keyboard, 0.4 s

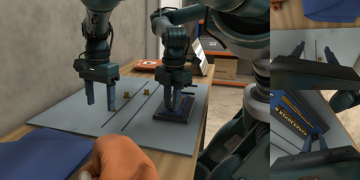R 113 298 681, 0 100 0, 63 0 -78, 24. L -101 265 625, 0 100 0, -82 0 58, 68. Base. Camera 355, 0 34 94, 100 1 0

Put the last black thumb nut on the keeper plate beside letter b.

R> q9 z15
